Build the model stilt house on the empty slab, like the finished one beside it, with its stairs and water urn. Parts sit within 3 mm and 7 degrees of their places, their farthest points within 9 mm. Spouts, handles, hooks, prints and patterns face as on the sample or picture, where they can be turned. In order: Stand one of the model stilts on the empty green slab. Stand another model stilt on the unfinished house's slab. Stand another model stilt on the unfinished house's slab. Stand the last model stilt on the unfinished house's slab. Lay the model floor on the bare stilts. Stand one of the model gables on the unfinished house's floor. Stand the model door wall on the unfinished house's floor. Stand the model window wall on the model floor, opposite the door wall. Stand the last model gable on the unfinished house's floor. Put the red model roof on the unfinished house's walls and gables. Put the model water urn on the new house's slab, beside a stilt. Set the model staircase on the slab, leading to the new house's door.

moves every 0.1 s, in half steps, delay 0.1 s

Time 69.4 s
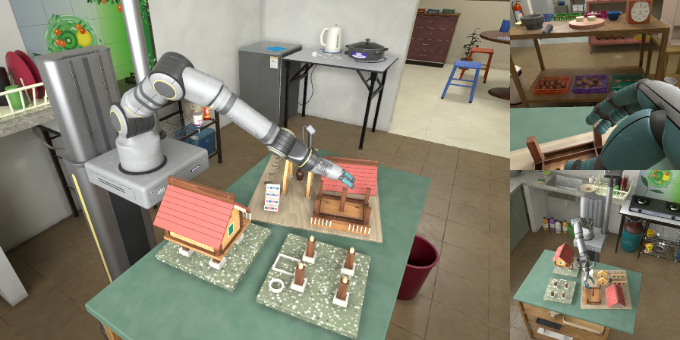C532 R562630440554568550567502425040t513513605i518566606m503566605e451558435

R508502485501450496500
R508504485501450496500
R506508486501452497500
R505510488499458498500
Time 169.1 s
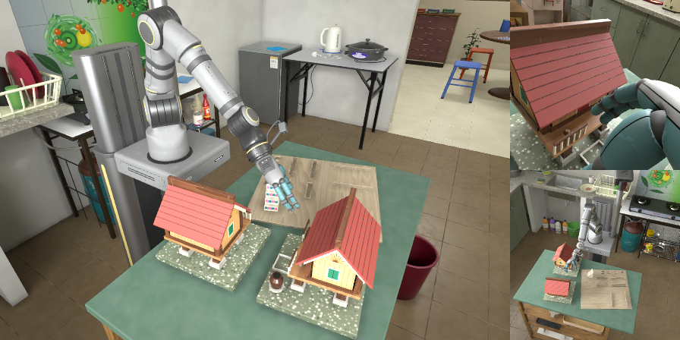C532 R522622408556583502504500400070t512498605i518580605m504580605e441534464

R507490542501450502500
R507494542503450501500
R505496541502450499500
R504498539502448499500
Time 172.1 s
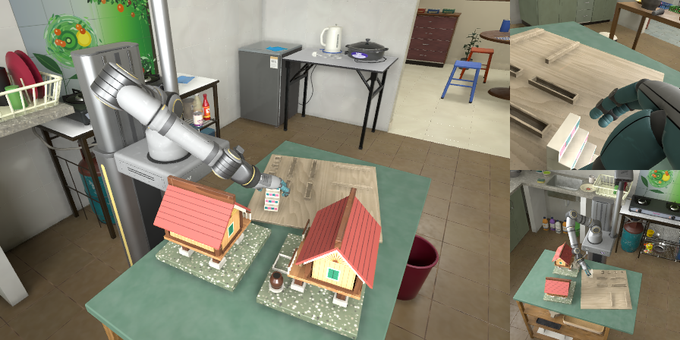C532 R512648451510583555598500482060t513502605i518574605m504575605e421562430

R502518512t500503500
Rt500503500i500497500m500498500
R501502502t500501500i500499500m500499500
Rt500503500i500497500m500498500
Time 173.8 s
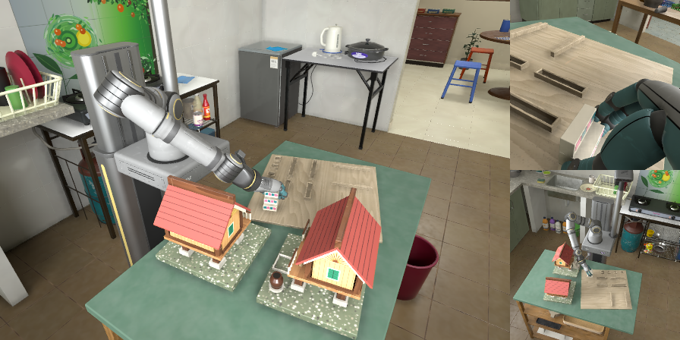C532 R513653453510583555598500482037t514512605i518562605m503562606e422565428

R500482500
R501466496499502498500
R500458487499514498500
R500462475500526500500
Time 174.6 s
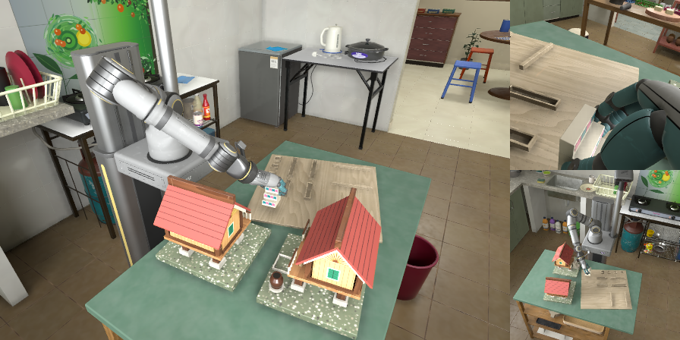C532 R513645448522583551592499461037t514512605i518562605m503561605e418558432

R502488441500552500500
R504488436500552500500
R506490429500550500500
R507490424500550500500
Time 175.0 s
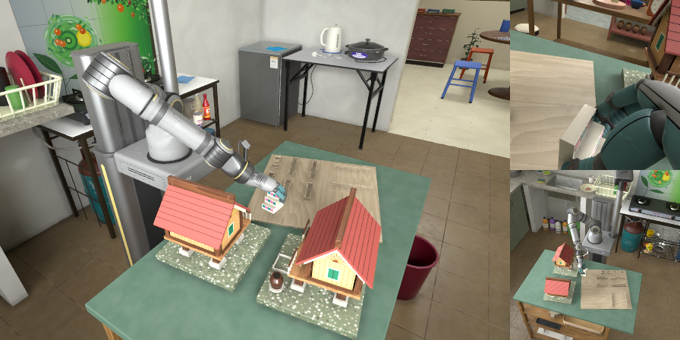C532 R514643438536583543577500436037t514512605i518562605m503561605e415556434

R505492425500550500500
R505494431500550500500
R504496436500550500500
R505496437498550501500e521498500
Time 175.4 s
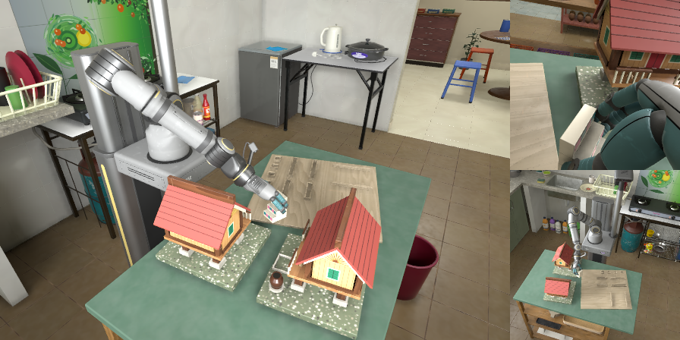C532 R516641425547583531555500417037t514512605i518562605m503561605e417554435

R506496441498550501500
R507498443500550500500
R505500444500550500500
R506502446500550500500
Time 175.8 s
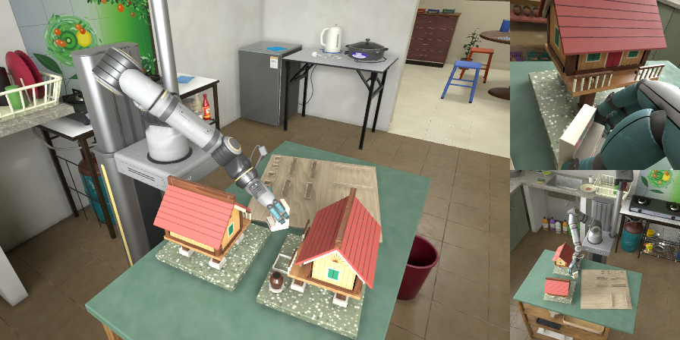C532 R517641415553583516529500404037t514512605i518562605m503561605e421554435

R506502446500552500500
R507502449500552500500
R505502450498550501500e542518487
R507504451498550501500
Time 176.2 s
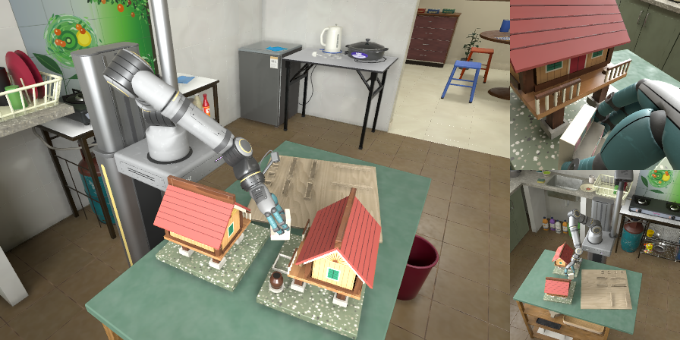C532 R518641405556583500500500400037t514512605i518562605m503561605e428555434

R506506448500550500500
R508508447500548500500
R507510443500542500500
R506514441498532501500
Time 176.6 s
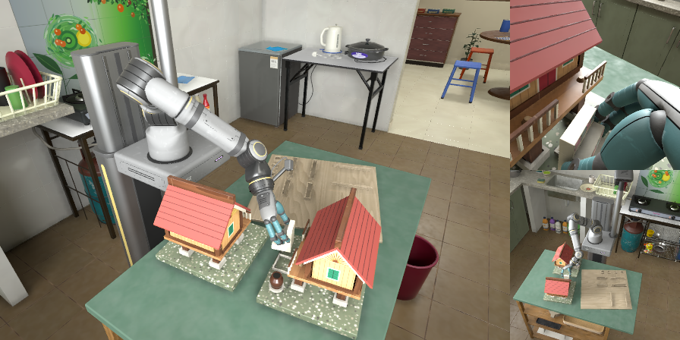C532 R519643396554583484472500404037t514512605i518562605m503561605e435559432

R505518450500522500500
R504520465
R502512480
hold
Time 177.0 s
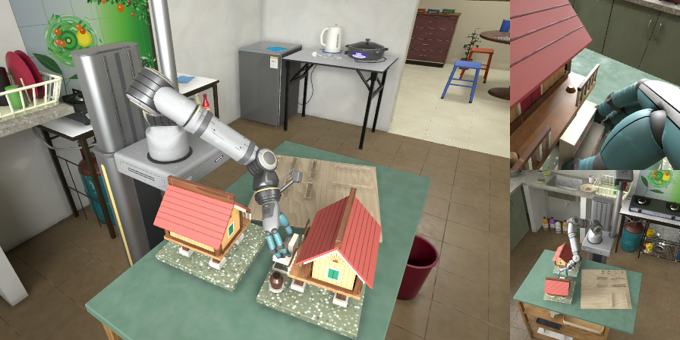C532 R520646388551583478460500408037t514512605i518562605m503561605e440563430

hold
R500500500
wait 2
R505502496500496500500
R509504495500492500500
R508506493
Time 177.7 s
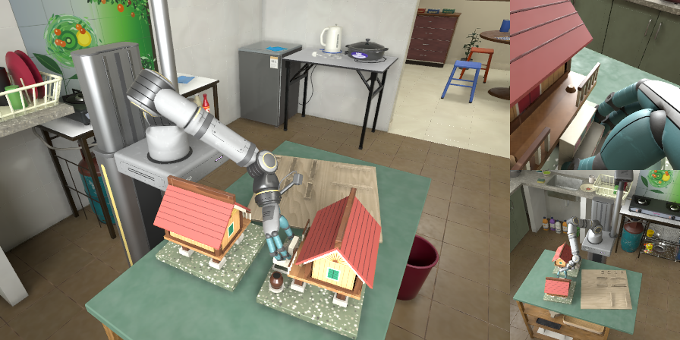C532 R520646387551583478461500408037t514512605i518562605m503561605e440564429

R503508497
R501512497499498498500
R500514500e498514492
R500514500
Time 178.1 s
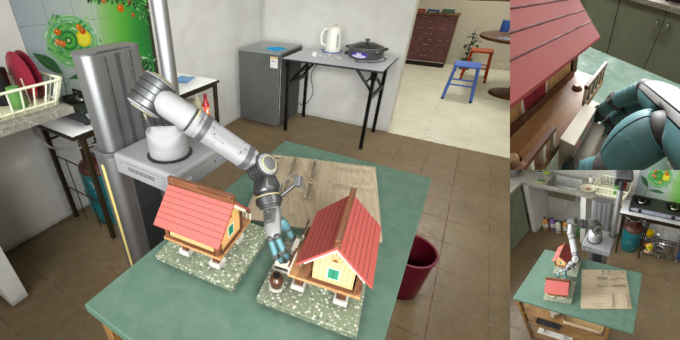C532 R521648387552583479464500407037t514512605i518562605m503561605e440565429

R500514500
R500510500
R500506500
hold
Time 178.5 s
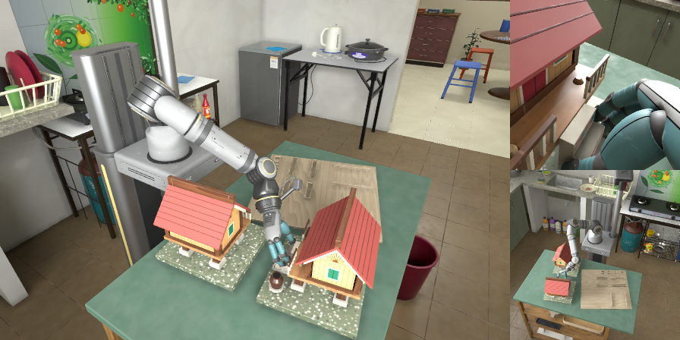C532 R521650387553582479464500407037t514511605i518562605m503561605e440567428

hold
R500502500t499503500i500499500m500501500
R500500500t499500500i499500500m500500501
R500498500t500499500i500501500m500501500
Rt500499500i500501500m500501500
Rt500498500i500502500m500502500
Rt500497500i500503500m500503500
R500498500t499494499i500509500m500508500
R500496500t499491499i500512500m500512500
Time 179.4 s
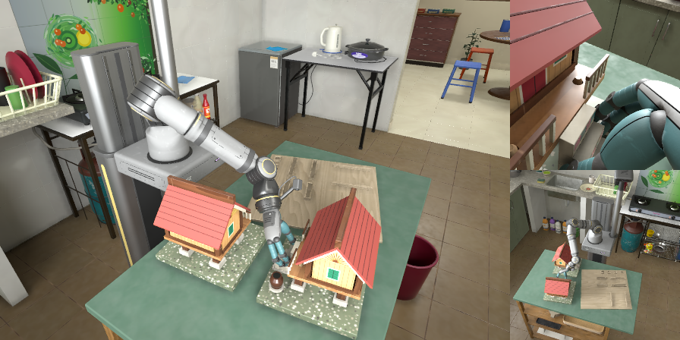C532 R521650387553583480464500407043t515508606i518565606m503564606e440567428

R492486502t499494499
R483474506t499497500m501506500
R476460510t499500500
R473452515
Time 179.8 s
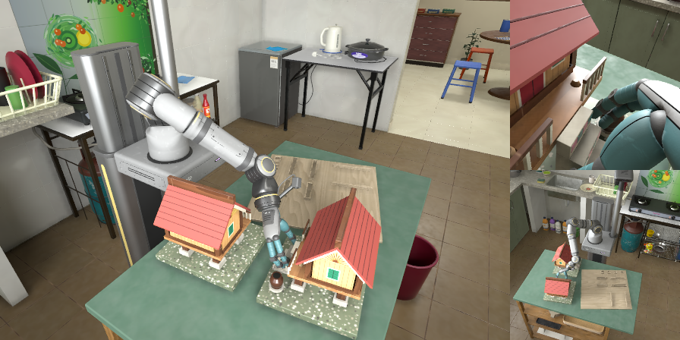C532 R520649387553583480464500407061t514501605i518576606m503575606e439565429

R483446524m500501500
R495442537e485458526
R513434555e495458529
R526426569e504458532
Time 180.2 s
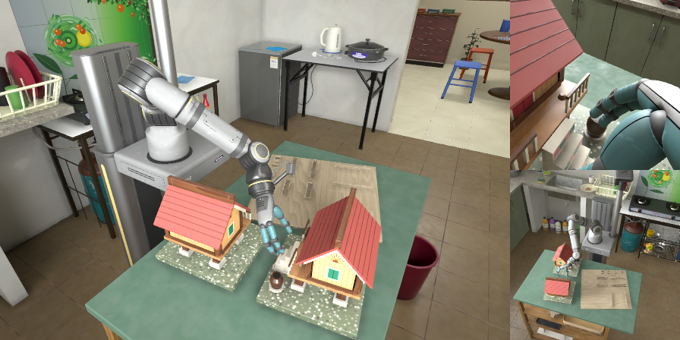C532 R517641390553582479464500407062t513502605i518576606m503576606e435558432

R533422578e510458537
R533424578501500502500e512460536
R528434569
R525444557
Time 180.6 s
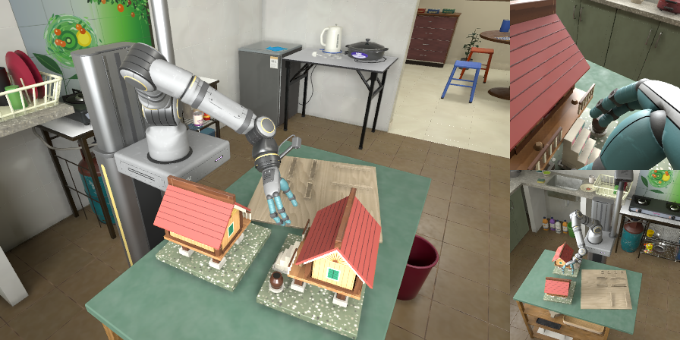C532 R521627403553582479464500407062t513502605i518576606m503577606e436551438

R518460543
R514472529
R507484515
hold
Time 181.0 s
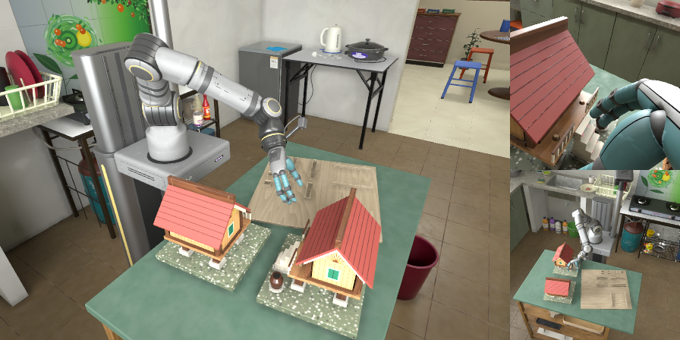C532 R525619411552583480464500407062t513502605i518576606m503577606e438547442

hold
hold
hold
hold
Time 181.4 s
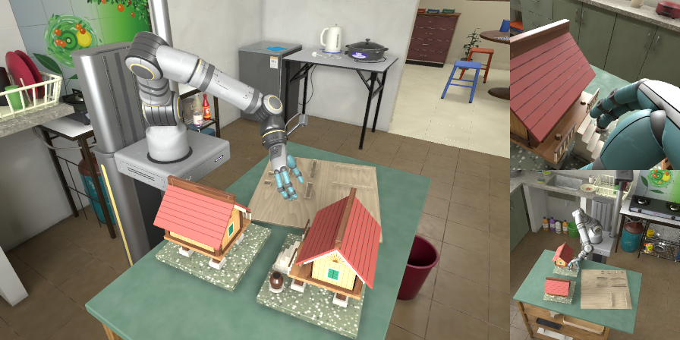C532 R525618412552583480464500407062t513502605i518576606m503577606e438547442

hold
hold
hold
hold
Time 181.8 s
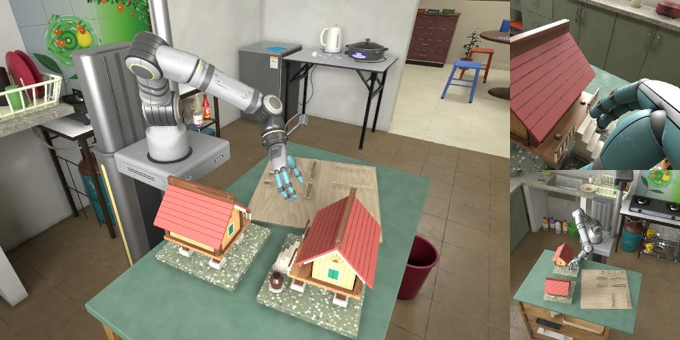C532 R525618412552583480464500407062t513502605i518576606m503577606e438547442

hold
hold
hold
hold
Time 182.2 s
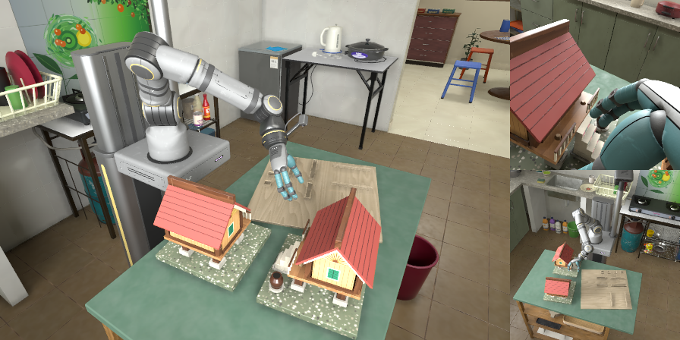C532 R525618412552583480464500407062t513502605i518576606m503577606e438547442

done
